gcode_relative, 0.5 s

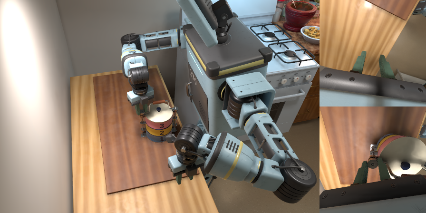R 348 -8 189, 0 0 -100, -96 -29 0, 26. L 274 422 260, -1 0 -100, -99 -17 1, 35. Base. Camera 481 908 1097, -17 -70 -69, -97 23 0

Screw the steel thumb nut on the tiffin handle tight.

T1 G91 G1 X-0.4 Y0.1 Z-0.1 A0.1 B0.1 C-0.5 S40.9
